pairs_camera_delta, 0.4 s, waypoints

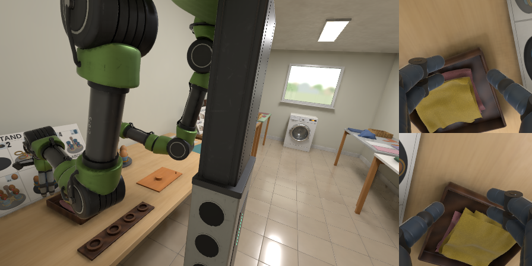R -502 172 935, -11 96 26, 99 8 12, 49, tips 0 -34 146, 12 33 147, -12 32 147. L -594 215 739, -11 96 26, -63 -27 72, 49, tips 0 34 145, 12 -32 147, -12 -32 147. Base. Camera 1381, 11 -96 -26

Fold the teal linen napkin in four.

R: position x=-5 y=+0 z=+5 rotation rx=-0.1 ry=+0.9 rz=+0.3 grip=+1 thumb thumb_x=+0 thumb_y=+0 thumb_z=+0 index index_x=+0 index_y=+0 index_z=+0 middle middle_x=+0 middle_y=+0 middle_z=+0 | L: position x=-1 y=+3 z=+0 rotation rx=-0.1 ry=-1.3 rz=-0.3 grip=+1 thumb thumb_x=+0 thumb_y=-1 thumb_z=+0 index index_x=+0 index_y=+1 index_z=+0 middle middle_x=+0 middle_y=+0 middle_z=+0 | base forward=+0 left=+0 turn_left=+0.0
